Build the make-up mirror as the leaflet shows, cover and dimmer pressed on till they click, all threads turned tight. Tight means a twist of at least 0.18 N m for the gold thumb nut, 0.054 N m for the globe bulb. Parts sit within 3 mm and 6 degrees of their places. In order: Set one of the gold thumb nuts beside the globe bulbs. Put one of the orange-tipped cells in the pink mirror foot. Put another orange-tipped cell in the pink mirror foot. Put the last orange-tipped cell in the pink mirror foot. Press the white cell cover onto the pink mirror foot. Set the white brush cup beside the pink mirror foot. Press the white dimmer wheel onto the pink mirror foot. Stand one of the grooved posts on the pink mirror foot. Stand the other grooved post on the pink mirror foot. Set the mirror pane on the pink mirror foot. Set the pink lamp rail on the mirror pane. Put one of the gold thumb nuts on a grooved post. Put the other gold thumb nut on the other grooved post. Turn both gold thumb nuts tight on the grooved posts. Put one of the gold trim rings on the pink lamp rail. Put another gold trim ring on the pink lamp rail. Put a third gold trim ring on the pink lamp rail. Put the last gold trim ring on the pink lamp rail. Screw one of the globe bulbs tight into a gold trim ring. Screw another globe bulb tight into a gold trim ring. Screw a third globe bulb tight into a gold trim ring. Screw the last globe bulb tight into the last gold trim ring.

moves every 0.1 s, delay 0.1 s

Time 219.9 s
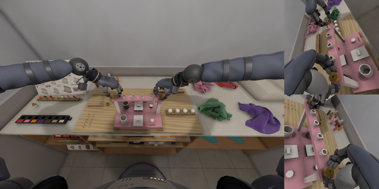C548 R526604338500600500423500564028t515525624i524568626m506568626r490541565l478539559e610525288 L459604339499600500404500472027t515474624i524432625m506432625r490460565l478461559e378539283 E500548

R501500499500471500500e509542505 L501499499500471500500
R500500499500470500500e504540507 L500500499500470500500e501488496
R500500500500469500500e498537509 L500501499500470500500e497505499
R500501500500468500500 L499501500500469500500e496515502
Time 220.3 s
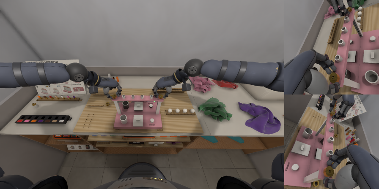C548 R526604338500600500402500521028t515525624i524568626m506568626r490541566l478539559e613546291 L459604339499600500428500431028t515474624i524431625m506432625r490460565l478461559e377533280 E500548

R500501501500464500500 L499500502500463500500e499521508
R500500501501458500500 L500499502500457500500e507522517
R500500500501453500500 L501499501501453500500
R500500500500450500500 L501500501501450500500m501500500e528498532
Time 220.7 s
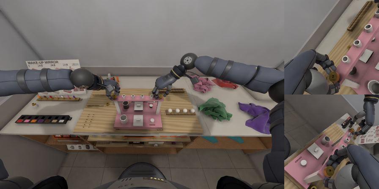C548 R527604339500600500406500465028t515525624i524568626m506568626r490541566l478539559e605551299 L459604339499600500476499403028t515474624i524431625m506432625r490460565l478461559e380540287 E500548

R500500501500448500500 L501500501500448500500
R500500501500448499500e457498524 L500500501500447500500e542489535
R500501500501448499500 L500501500500447500500e544489532
R500500500501447499500e459492517 L500500499500447501500e543492528
